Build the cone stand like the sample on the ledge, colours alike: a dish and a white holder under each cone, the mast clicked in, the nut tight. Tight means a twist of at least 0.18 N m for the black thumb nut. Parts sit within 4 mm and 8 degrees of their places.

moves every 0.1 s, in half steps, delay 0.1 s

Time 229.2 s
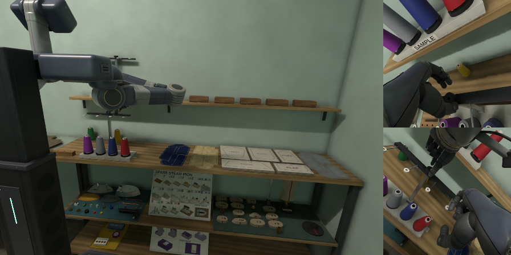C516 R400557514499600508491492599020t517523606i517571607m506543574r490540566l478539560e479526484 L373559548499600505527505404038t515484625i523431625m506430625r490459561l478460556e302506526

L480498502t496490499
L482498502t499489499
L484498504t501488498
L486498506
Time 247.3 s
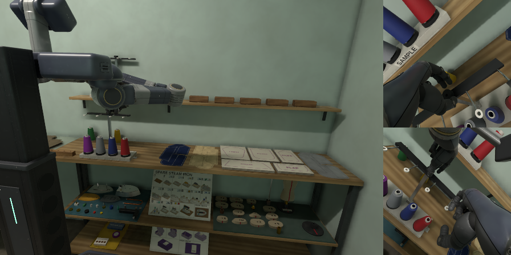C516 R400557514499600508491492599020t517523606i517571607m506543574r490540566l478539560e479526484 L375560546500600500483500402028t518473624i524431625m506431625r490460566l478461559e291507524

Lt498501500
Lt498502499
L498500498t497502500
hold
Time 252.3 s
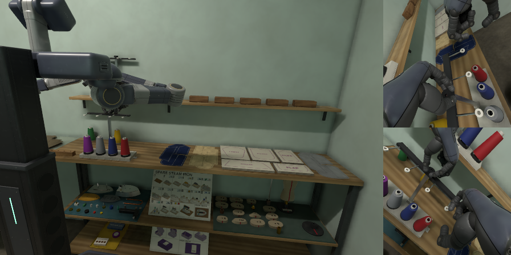C516 R399557514500600508491492599020t517523606i517571607m506543574r490540566l478539560e479526484 L374560543499600499401499486011t517471624i523449624m506440624r490457556l478458551e277527520

Lt494485496i499503499m500507498
Lt499496499i500501499m500502499
Lt501501500i501499499m499499500
Lt501502500i501497500m499498500
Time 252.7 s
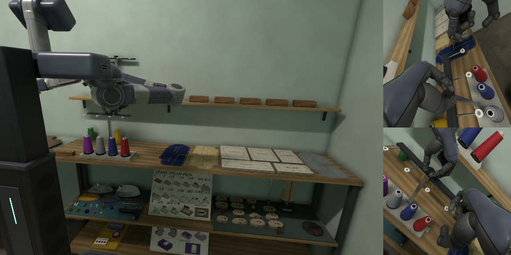C516 R399557514499600508491492599020t517523606i517571607m506543574r490540566l478539560e479526484 L374560543499600499401499486013t517472624i523449624m507439625r490457556l478458551e277527520

Lt499502500i500496500m500496500
Lt498504499i501492500m500494500r500500501l500500501
Lt497506499i500485500m500493500r500500503l500502504
Lt496506500i500486501r500501503l500501503
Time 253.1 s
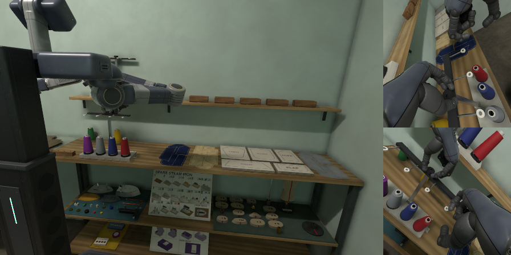C516 R400557514499600508491492599020t517523606i517571607m506543574r490540566l478539560e479526484 L374560543499600499401499486023t519476624i524443624m506434625r490458556l478458551e277526520

Lt496504500r500502507l501502505
Lt498500501l501500503
Lt500496500r500500504l500500503
Li500499500r500500502l500500502
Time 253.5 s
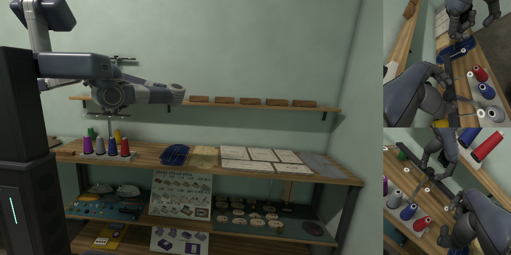C516 R400557514499600508491492599020t517523606i517571607m506543574r490540566l478539560e479526484 L375560544499600499401499486035t515481624i524431625m506431625r490460563l478460557e277527520

Lr500500502
Lt500497500
Lt500497500l501500501
Lt500496500
hold
L502498496502500498500l500501501
Lt500496500
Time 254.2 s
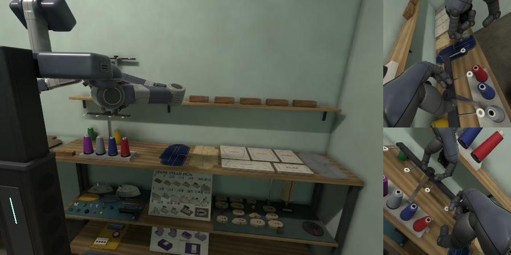C516 R399557514500600508491492599020t517523606i517571607m506543574r490540566l478539560e479526484 L374560543500600499401499486032t515478625i524430625m506431625r490459566l479460559e277527520

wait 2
Lt501495499
hold
L502498504500476500500
L504498512500442500500t501495499
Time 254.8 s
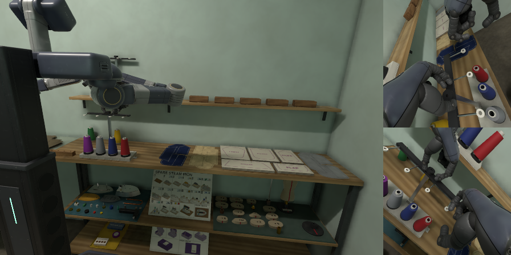C516 R399557514500600508491492599020t517523606i517571607m506543574r490540566l478539560e479526484 L374560543500600499401500484032t515478625i524430625m506431625r490460566l478461560e277527519

L504496510502422500500t500494499
L502496504502416500500t500493499e508438502
L504498500500416500500
L504498498500416500500t501493499
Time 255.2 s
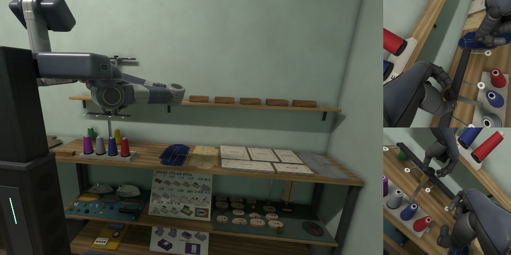C516 R399557514500600508491492599020t517523606i517571607m506543574r490540566l478539560e479526484 L374560545500600500426500433032t514478625i524430625m506431625r490460566l478461560e276518519

L502498500502416500500t502493499
L502498500502416500500e572462525
L504496498502440500500t504493499
L502498500502472500500t503495499
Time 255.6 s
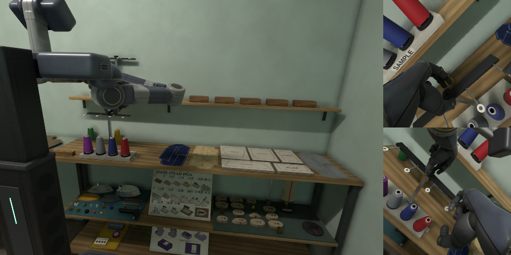C516 R399557514500600508491492599020t517523606i517571607m506543574r490540566l478539560e479526484 L374560545501600500471500404030t514475624i524430625m506431625r490460566l478461560e287509523

hold
Lt502498499
Li500501500m500501500
Lt499500500i500504500m500504500
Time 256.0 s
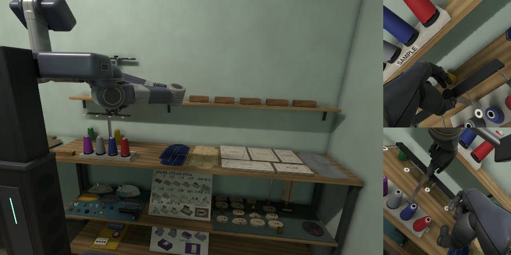C516 R400557514499600508491492599020t517523606i517571607m506543574r490540566l478539560e479526484 L375560545501600501483501401028t516474624i524430625m506431625r490460566l478461560e291507524

Lt499502500
L500498498i500504500m500504500
Lt499501500i500504500m500504500
Lt499501500i500504500m500504500
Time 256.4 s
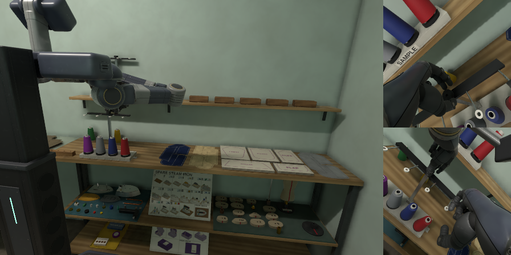C516 R400557514499600508491492599020t517523606i517571607m506543574r490540566l478539560e479526484 L375560546500600501483501401026t516476624i524435625m506435625r490460566l478461560e291507524

Li500504500m500504500
Li500504500m500504500
Li500504500m500499500
Li500504500
